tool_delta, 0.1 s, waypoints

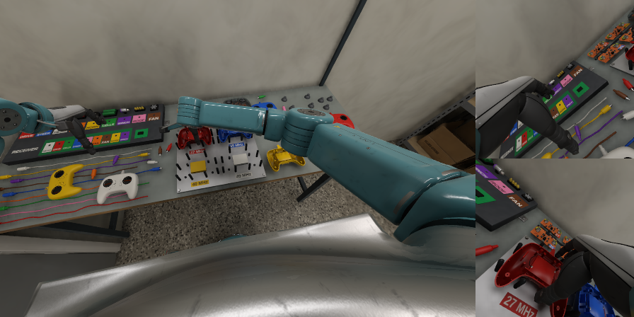R -156 486 404, -4 100 -1, -14 1 99, 55, tips 15 -1 124, 15 95 125, 6 44 74. L -439 389 311, 0 100 1, 19 1 -98, 96, tips 15 12 123, 21 -106 124, 4 -106 125. Base. Camera 531, 0 86 51, 100 0 0

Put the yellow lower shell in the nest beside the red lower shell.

R496498471500500500501t500500500i500500500m500500500 L501500500499500500500 B500500500
